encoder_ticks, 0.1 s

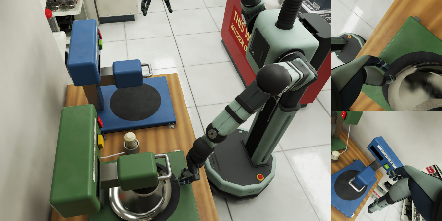R joints 157 -2 40 62 56 -49 -24, 553 -69 459, 0 0 -100, 100 0 0, 81, tips 13 -10 103, 18 89 104, 3 90 105, -11 90 102. L joints 130 29 -8 91 5 -19 149, 558 424 57, 80 0 -60, 60 -1 80, 25, tips 15 -32 105, 20 -69 105, 5 -70 105, -9 -34 56. Torso joints 779. Camera 667 824 950, -10 -63 -77, -99 16 0
3833,2020,2500,2750,2685,1485,1773,81,13,-10,103,18,89,104,3,90,105,-11,90,102,3528,2373,1960,3084,2101,1830,3741,25,15,-32,105,20,-69,105,5,-70,105,-9,-34,56,779

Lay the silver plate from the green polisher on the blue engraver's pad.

3833,2019,2499,2749,2684,1484,1773,81,13,-10,103,18,89,104,3,90,105,-11,90,102,3518,2373,1965,3074,2100,1829,3743,25,15,-32,105,20,-70,105,5,-70,105,-9,-34,56,779
